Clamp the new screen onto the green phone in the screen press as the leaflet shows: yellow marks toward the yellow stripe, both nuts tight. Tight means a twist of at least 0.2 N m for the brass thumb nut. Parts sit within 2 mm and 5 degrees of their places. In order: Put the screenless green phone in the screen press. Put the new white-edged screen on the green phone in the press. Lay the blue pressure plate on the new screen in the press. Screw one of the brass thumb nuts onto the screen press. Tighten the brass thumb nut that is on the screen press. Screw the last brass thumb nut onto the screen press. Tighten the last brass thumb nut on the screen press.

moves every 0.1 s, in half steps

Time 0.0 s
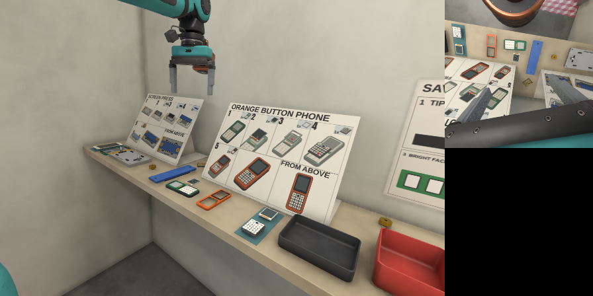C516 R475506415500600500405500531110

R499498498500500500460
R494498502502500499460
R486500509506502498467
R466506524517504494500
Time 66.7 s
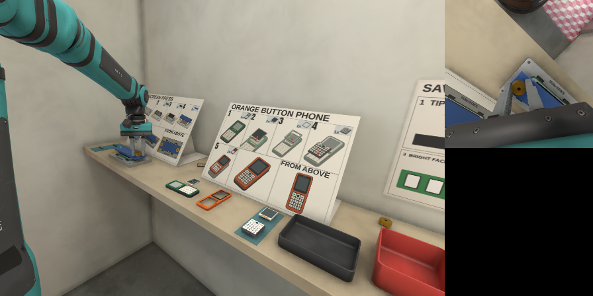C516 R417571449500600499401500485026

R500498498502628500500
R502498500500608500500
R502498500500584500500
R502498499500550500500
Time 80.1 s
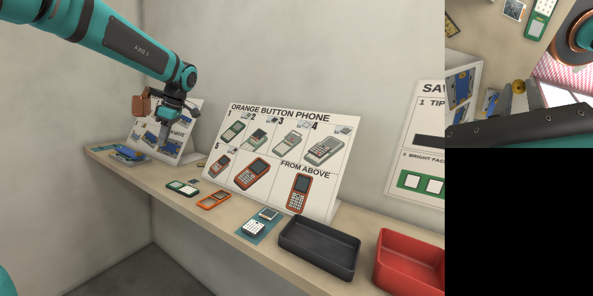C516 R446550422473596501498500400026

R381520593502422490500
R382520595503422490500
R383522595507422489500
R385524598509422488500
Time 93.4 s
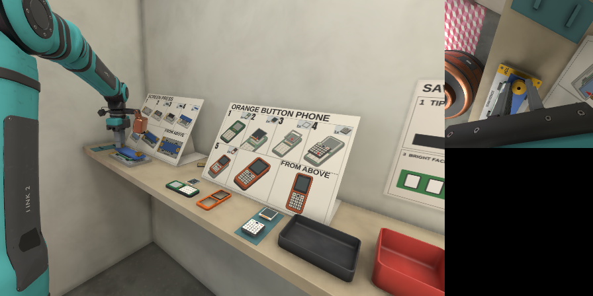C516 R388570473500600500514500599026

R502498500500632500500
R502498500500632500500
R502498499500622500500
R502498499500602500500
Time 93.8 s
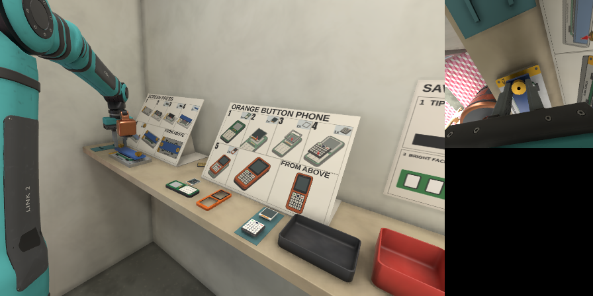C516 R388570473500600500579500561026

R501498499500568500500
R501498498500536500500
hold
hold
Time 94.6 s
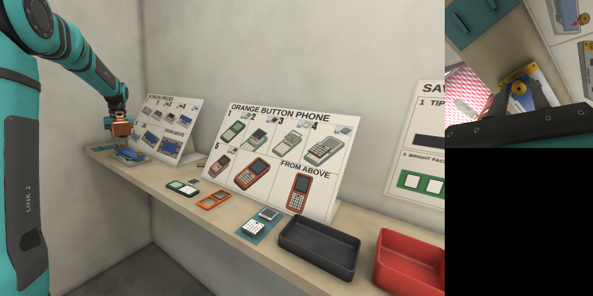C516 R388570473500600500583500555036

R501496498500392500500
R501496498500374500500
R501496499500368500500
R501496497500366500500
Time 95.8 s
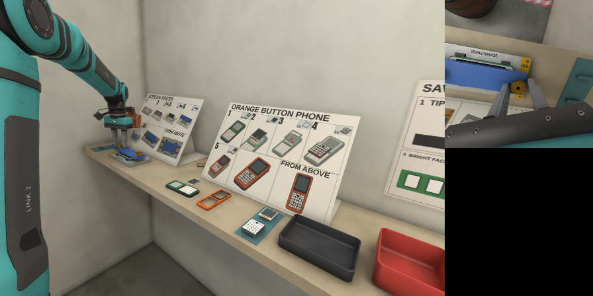C516 R387570473500600500402500518036

R501498498500368500500
R502498498500368502500
R502498498500368502500
R503496499500366500500
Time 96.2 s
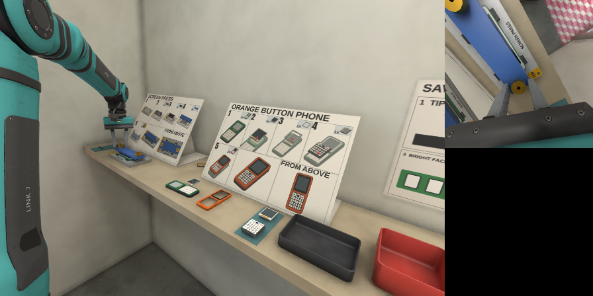C516 R388570473500600500419500442036

R501496498500366500500
R500496497500366500500
R500498497500368500500
R501498497500368500500
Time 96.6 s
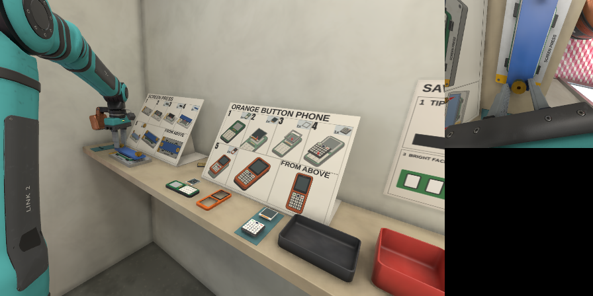C516 R388570473500600500487500401036

R501498498500368500500
R502496498498366500500
R502496498498366500500
R501496498500366500500
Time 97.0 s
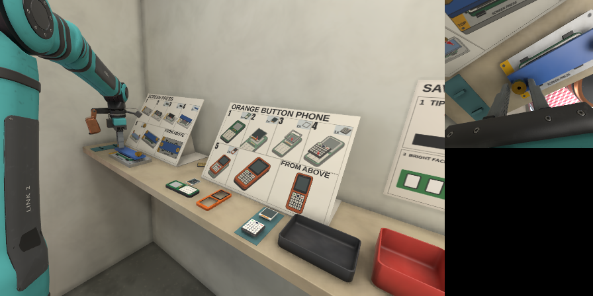C516 R388570473500600500563500422036

R501498498500368500500
R501498499500380500500
R502498499500400500500
R501498497500432500500
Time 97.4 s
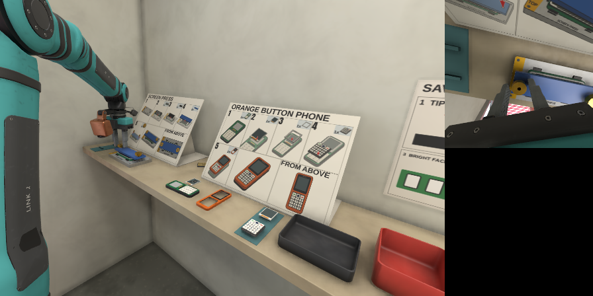C516 R388570473500600500598500481036

R500496498500464500500
hold
hold
hold
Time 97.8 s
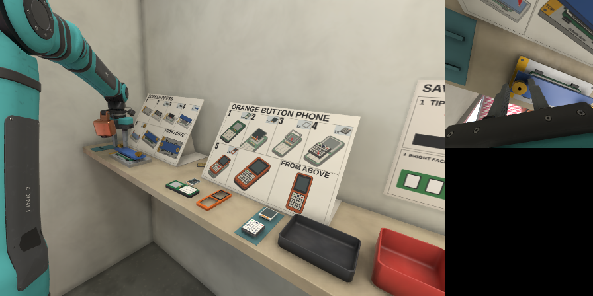C516 R387570473500600500600500491036

R502496498500504500485
R502496498500520500500
R502498498500544500500
R500498498500578500500
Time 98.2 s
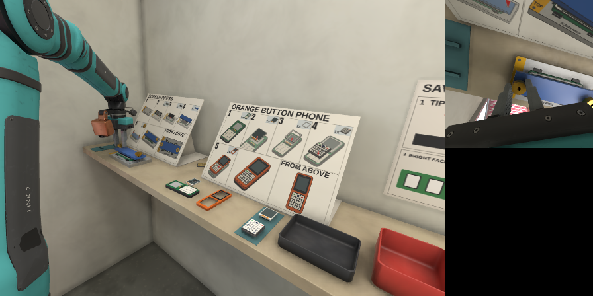C516 R388570473500600500597500475026

R500498498500608500500
R499498498500626500500
R499498498500634500500
R499498498501634502500
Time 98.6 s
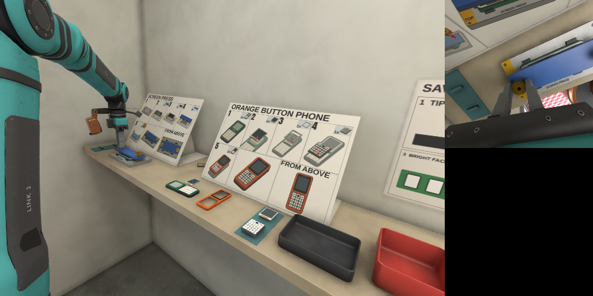C516 R388570473501600499555499416026

R498498499502634501500
R498498499502634501500
R498498499502634501500
R498498500502634500500
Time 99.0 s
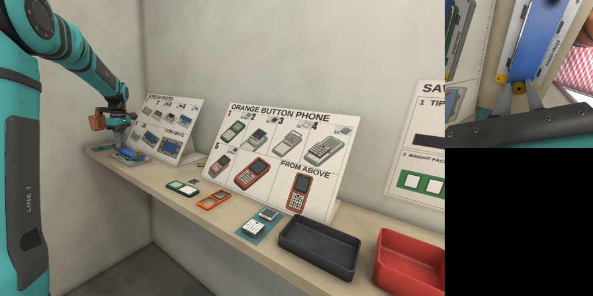C516 R388570473501600499477499403026

R498498500502634500500
R498498501503636501500
R498498501503636501500
R499498501503634500500
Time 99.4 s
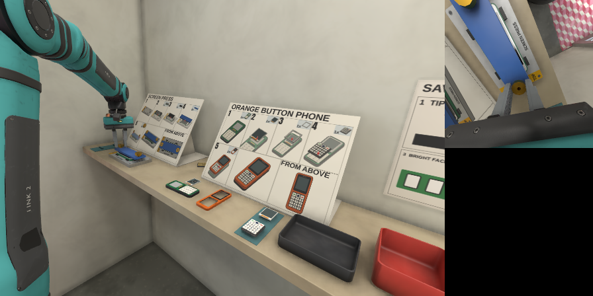C516 R388570473500600499413500450026

R500498500503634500500
R500498500503634499500
R500498500502634498500
R500498500502634500500
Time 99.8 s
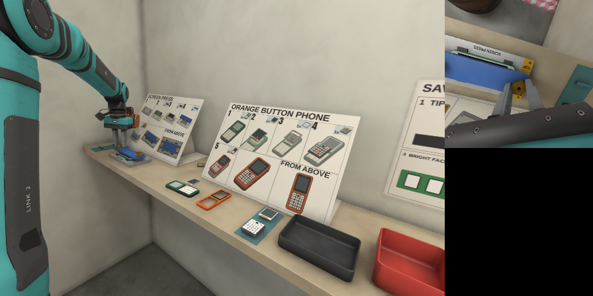C516 R388570473500600500404500528026

R500498500502634500500
R500498500502636499500
R500498500500636500500
R500498500500634500500
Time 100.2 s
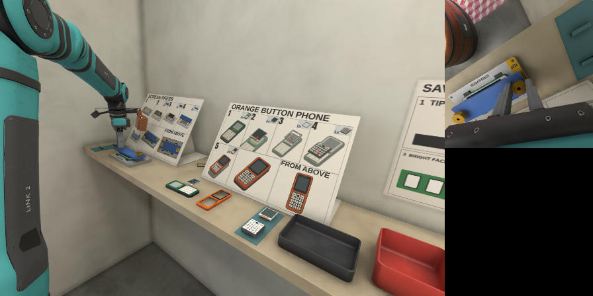C516 R388570473500600500455500589026

R500498500500634500500
R500498500500634500500
R502498500500634500500
R502498500500634500500
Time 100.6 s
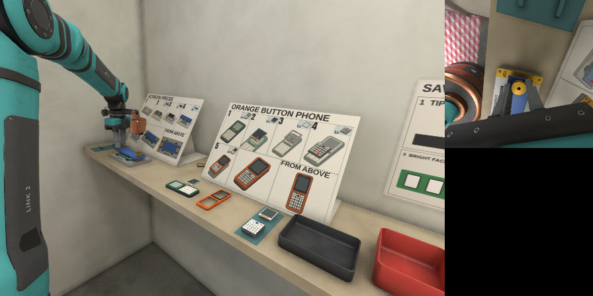C516 R388570473500600500533500594026

R502498500500634500500
R502498499500622500500
R502498499500602500500
R501498499500570500500
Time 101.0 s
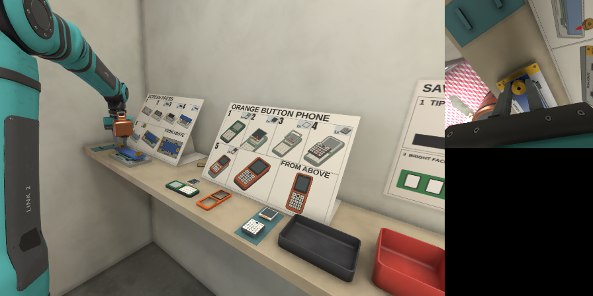C516 R388570473500600500586500551026

R501498498500538500500
hold
hold
hold
R501498498500480500515
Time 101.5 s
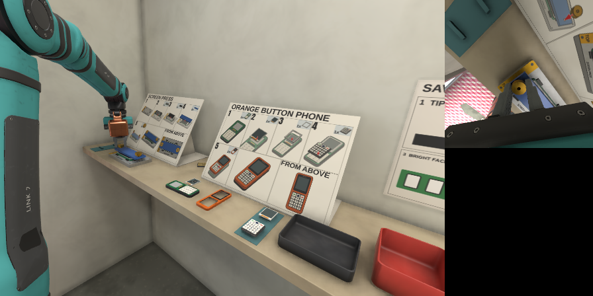C516 R388570473500600500591500542026

R501498498500456500510
R501498498500420500500
R501496498500392500500
R501496498500374500500
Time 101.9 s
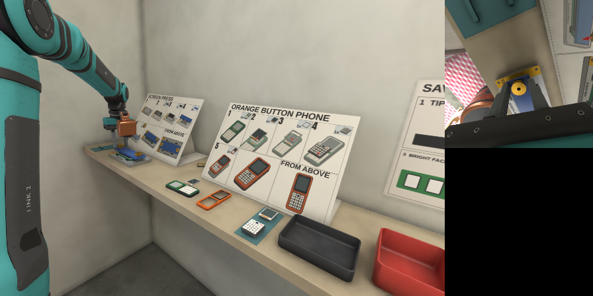C516 R388570473500600500567500574036

R500496497500368500500
R501498497500368500500
R501496497502368499500
R502496498502366500500
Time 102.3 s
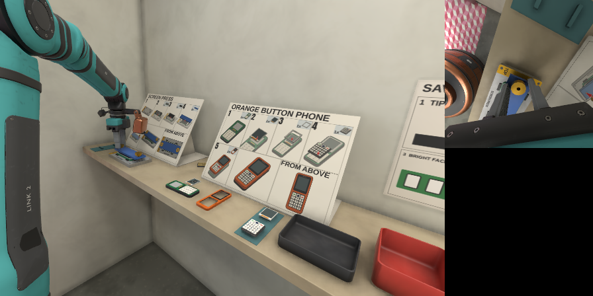C516 R388570473500600499494501600036

R500496496502366500500
R501498496500366500500
R501498498500368500500
R501498498500368500500
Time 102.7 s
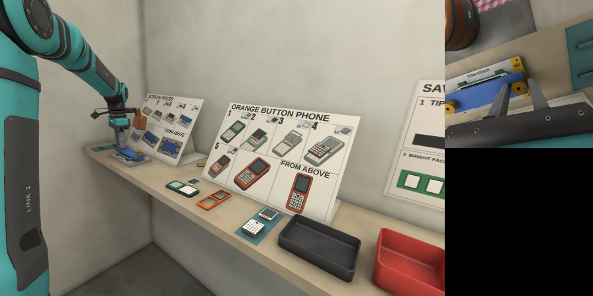C516 R388570473501600500423500564036

R502496499500368500500
R501496497501366502500
R501496498501366502500
R502498498500366502500
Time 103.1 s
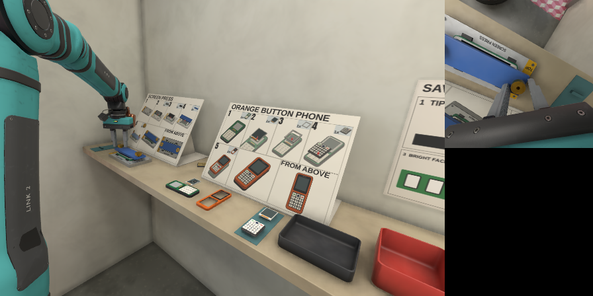C516 R388570473500600500401500488036

R502498498500368500500
R501498498500368500500
R501496498500368500500
R501496499500366500500
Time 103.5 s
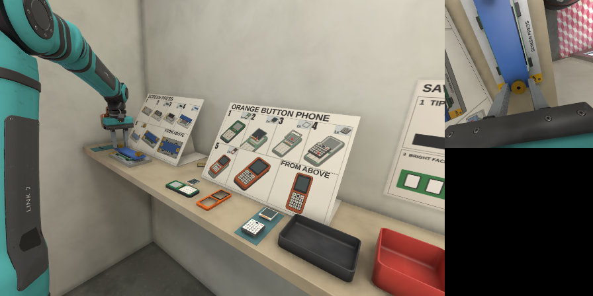C516 R388570473500600500440500420036

R502496499500366500500
R501498497500366500500
R501498498500368500500
R502498496500368500500
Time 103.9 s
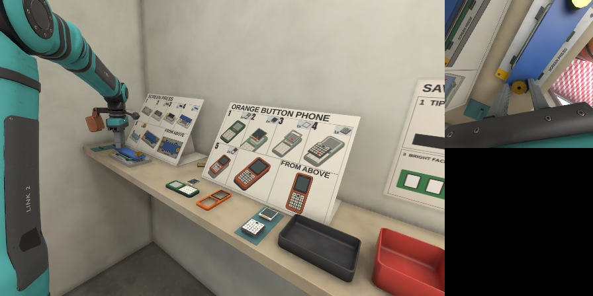C516 R388570473500600500517500402036

R502498498500368500500
R501496498498366499500
R501496498498366499500
R500498497500380500500
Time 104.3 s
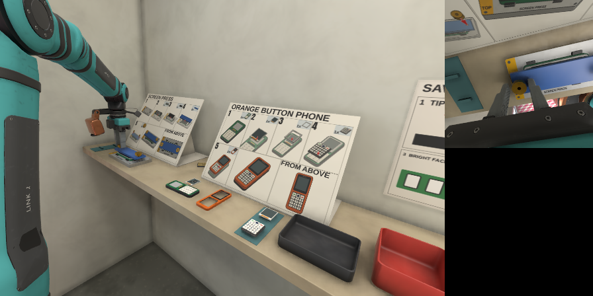C516 R388570473500600500583500445036

R501498497500400500500
R501498497500432500500
R501496498500464500500
hold
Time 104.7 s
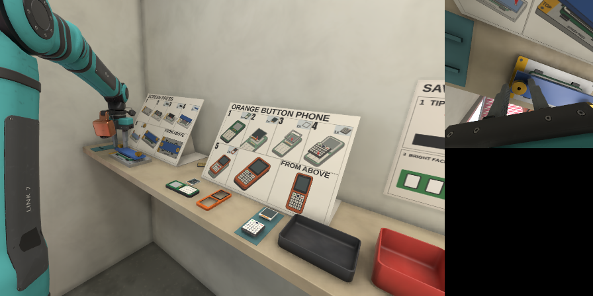C516 R388570473500600500599500490036

hold
hold
R500498498500504500485
R500498498500520500500
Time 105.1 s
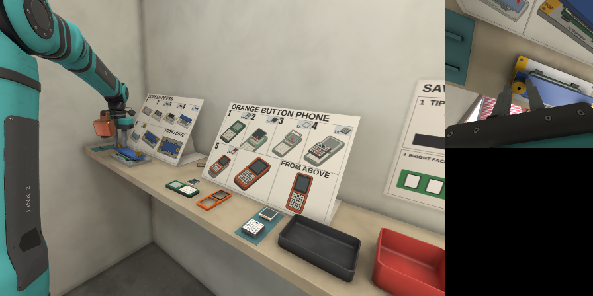C516 R388570473500600500599500490026

R500498498500542500500
R500498498500578500500
R500498498500608500500
R499498498500628500500
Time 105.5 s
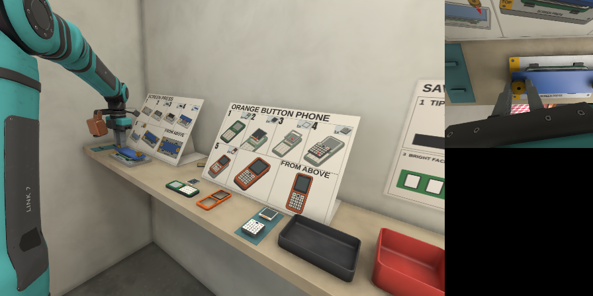C516 R388570473500600500583500444026

R500498500500634500500
R502498499500634500500
R501498498502634501500
R501498498502634501500
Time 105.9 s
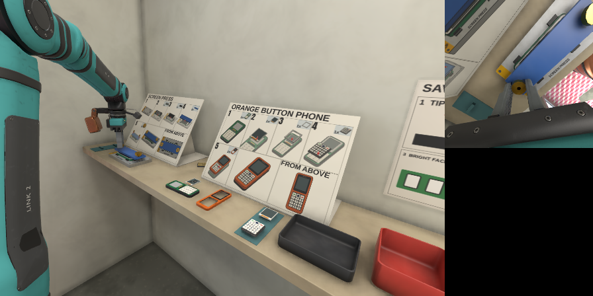C516 R388570473500600500517499401026

R501498498502634501500
R500498498502632500500
R500498498502632500500
R499498498502634499500
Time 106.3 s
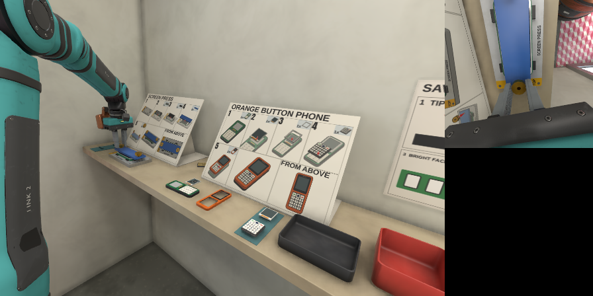C516 R388570473500600499440500420026

R500498500502634499500
R500498500501634499500
R500498500501632498500
R500498500503632499500
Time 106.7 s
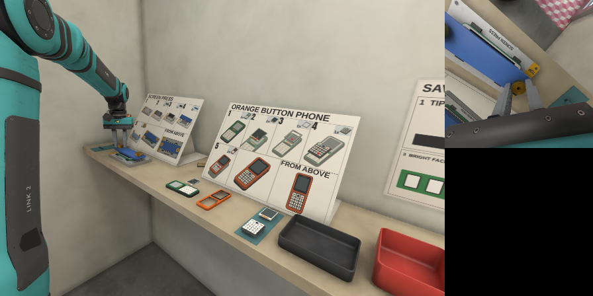C516 R388570473500600499401500488026

R500498500502634500500
R500498500502634500500
R500498500500634500500
R500498500500632500500
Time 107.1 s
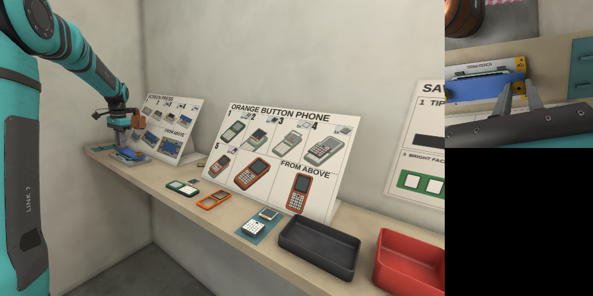C516 R388570473500600500423500564026

R500498500500632500500
R500498500501632499500
R501498498501634498500
R501498498500634500500
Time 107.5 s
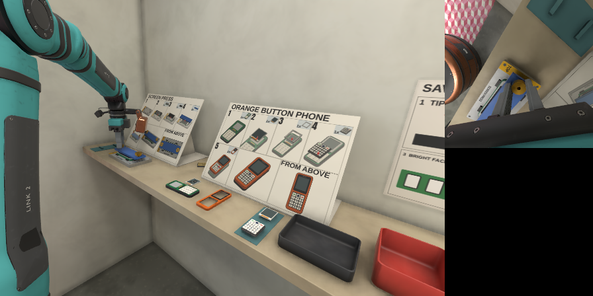C516 R388570473500600500494500600026

R500498498500634500500
R500498498500632500500
R500498498500632500500
R500498500500620500500
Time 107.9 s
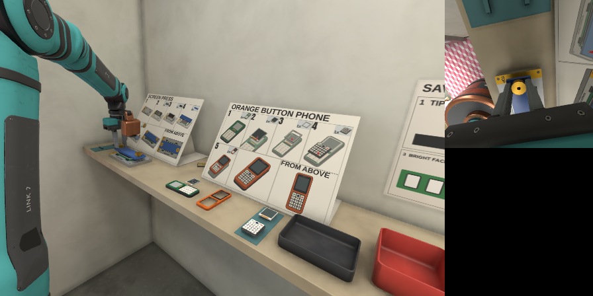C516 R388570473500600500568500574026

R500498500500602500500
R500498500500568500500
R501498498502536501500
hold
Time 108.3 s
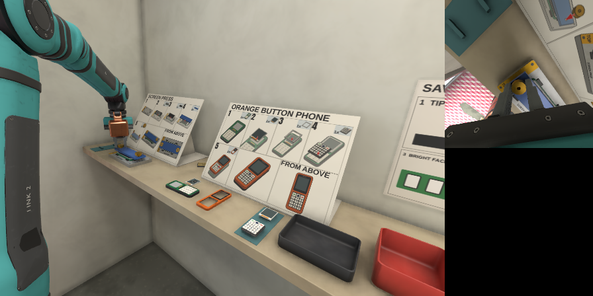C516 R388570473500600500591500542026

hold
hold
R501498498500482500515
R501498498500458500510
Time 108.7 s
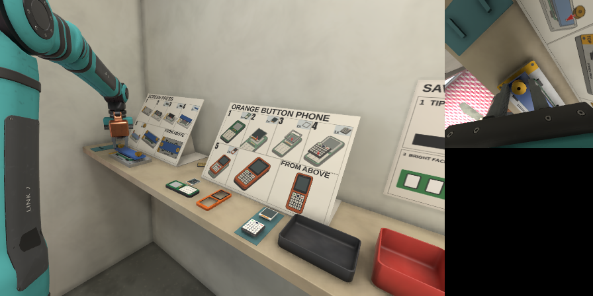C516 R388571473500600500589500546039

R501498498500422500500
R501496498500394500500
R501496498500376500500
R500496497500368500500
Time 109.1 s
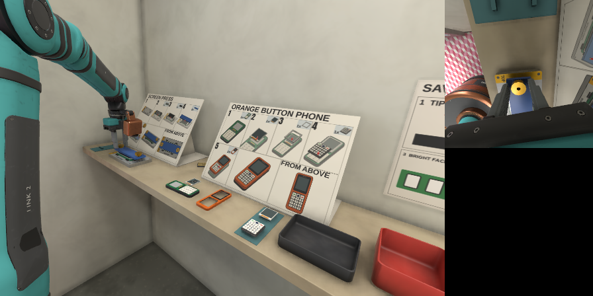C516 R388571473500600500544500590036

R499498498500368500500
R499496498501368502500
R502496498502368500500
R502496498502368500500
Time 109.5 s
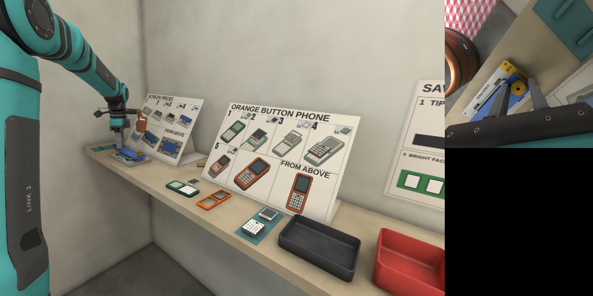C516 R388571473500600500466500594036

R501496496502368500500
R501498498500368500500
R501498498500368500500
R502498499500368500500
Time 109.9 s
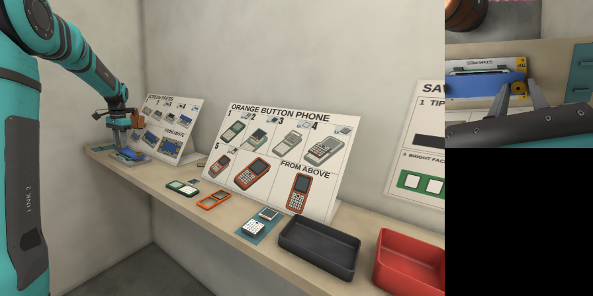C516 R388571473500600500408500540036

R501498497500368500500
R501496497500368500500
R502496498500368502500
R502496498500368502500
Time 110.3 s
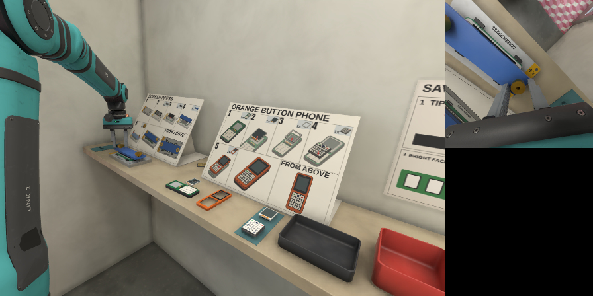C516 R388571473500600500408500462036

R502498499499368502500
R501498498500368500500
R500498497500372500500
R500496497500390500500
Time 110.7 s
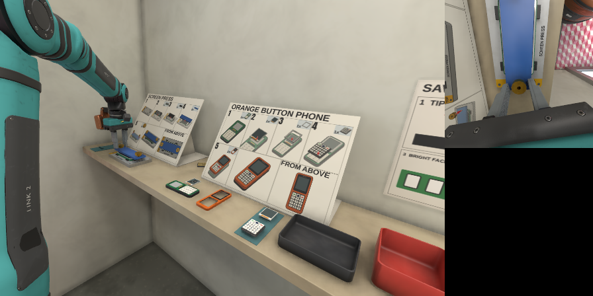C516 R387571473500600500462500407036

R501496497500416500500
R501496497500452500500
hold
R502498498
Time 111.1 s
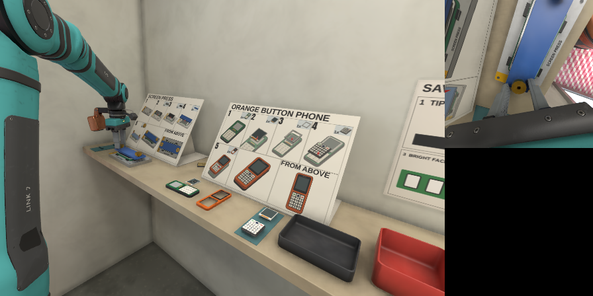C516 R387570473500600500491500400036

hold
R502498498500500500500
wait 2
R500496498500518502485
R502496498500538502500
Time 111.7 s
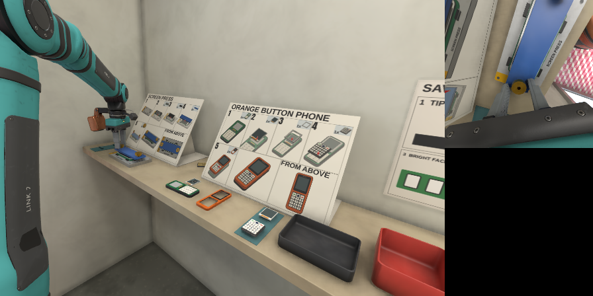C516 R388571473500600500489500401036

R502496498500574500500
R502498498500602500500
R499498498500620500500
R501498497502626499500
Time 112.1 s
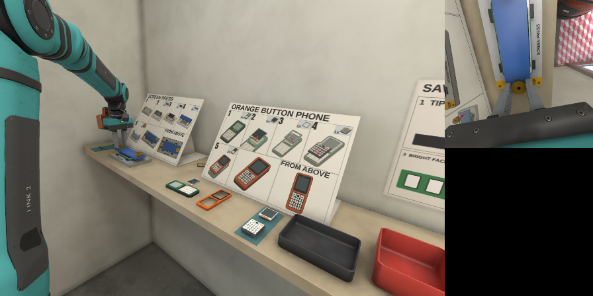C516 R388571473500600499439500421026

R502498499502628499500
R501498498500628500500
R501498498500628500500
R501498498500624500500
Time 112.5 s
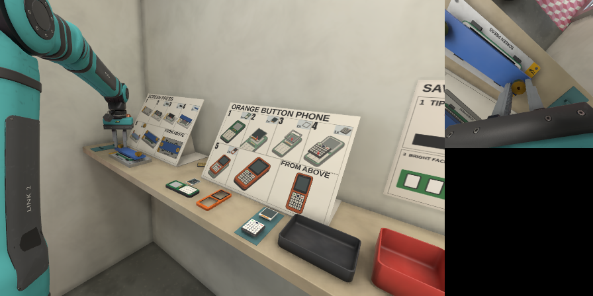C516 R388571473500600500401500486026

R500498498500606500500
R500498498500582500500
R500498498500550500500
hold
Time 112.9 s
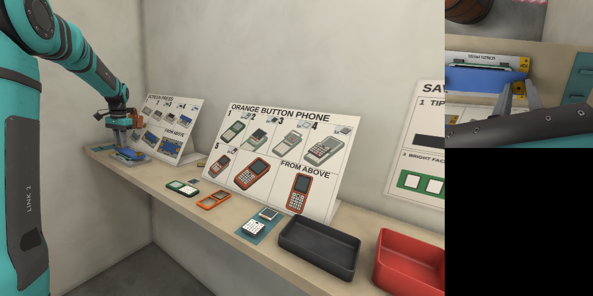C516 R388571473500600500408500540026

hold
hold
hold
R499498498500520500490
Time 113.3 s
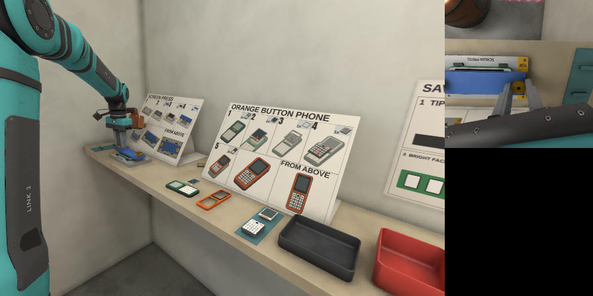C516 R388571473500600500410500543026

R499498498500540500500
R499498498500558500500
R499498498500560500500
R499498498500562500500
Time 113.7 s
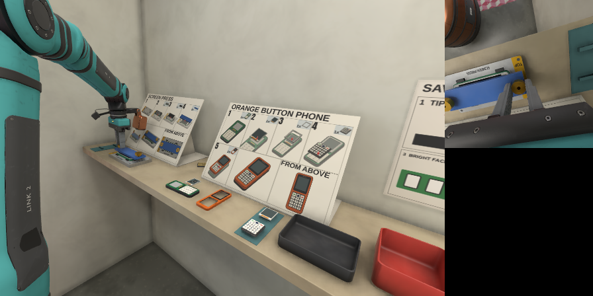C516 R388571473500600500429500570026

R499498499500562500500
R499498499500562500500
R498496499500562500500
R498496499500562500500
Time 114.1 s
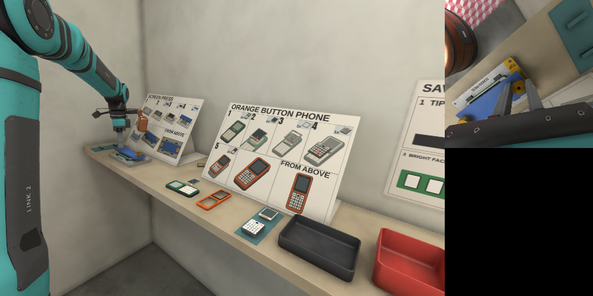C516 R388571473500600500460500592026

R498496499500562500500
R498496499500562500500
R498496499500562500500
R498496500500562500500
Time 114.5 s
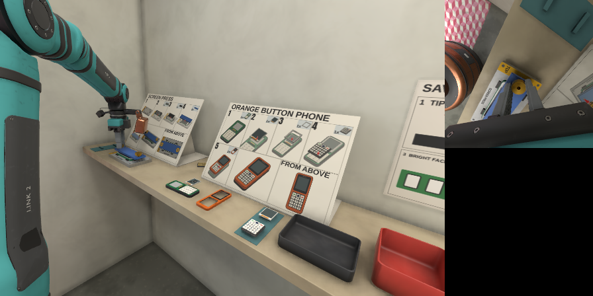C516 R388571473500600500496500600026

R498496500500560500500
R498496500500548500500
R500498498500492500500
hold
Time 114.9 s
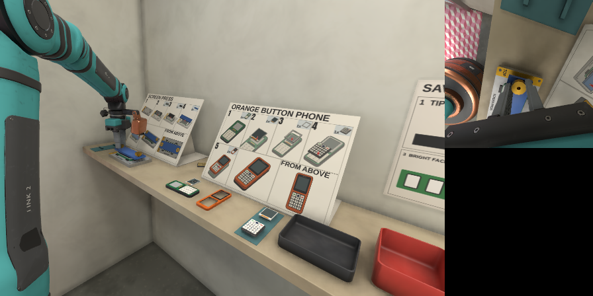C516 R388571473500600500513500599026

hold
R502498498
hold
R502498498500496500521
